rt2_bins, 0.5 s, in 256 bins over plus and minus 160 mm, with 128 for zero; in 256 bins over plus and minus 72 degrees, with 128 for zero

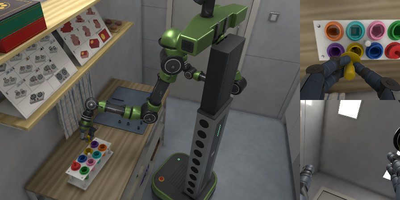R 304 -221 1352, 20 -1 98, -98 1 20, 126, tips 0 -75 146, 12 74 147, -12 74 147. L 409 585 983, 0 1 -100, -14 99 1, 3, tips 0 13 145, 12 -7 146, -12 -8 147. Base. Camera -518 1155 2122, 48 -61 -63, -78 -63 1

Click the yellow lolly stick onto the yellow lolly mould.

0 128 128 128 128 128 128 0 128 128 128 128 128 128 128 128 128 129 135 127 128 128 130 255 128 128 128 128 128 128 128 128 128 128 128 128
